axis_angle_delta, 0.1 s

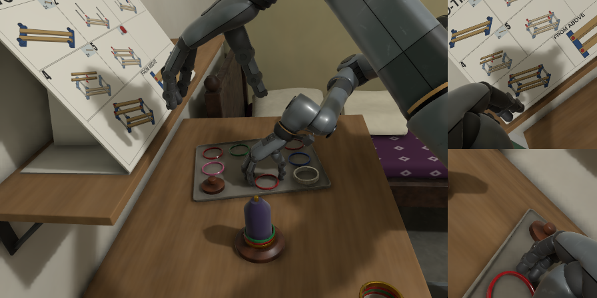R 529 -71 20, 1 1 -100, 97 23 1, 66, tips 16 3 123, 27 85 125, 6 87 124, -16 80 121. L 556 265 432, 0 0 -100, -100 0 0, 96, tips 17 13 122, 29 -106 123, 6 -107 125, -18 -107 121. Camera 452 714 617, 20 -83 -53, -98 -16 -11

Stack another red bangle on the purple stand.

right position: 0.0 -0.1 0.8; rotation: 0.04 1.00 -0.03 0.4; gripper: 5.1; thumb: 0.0 0.3 0.0; index: 0.0 -0.2 0.0; middle: 0.0 0.1 0.1; ring: 0.0 0.0 0.0
left position: 0.1 0.0 0.0
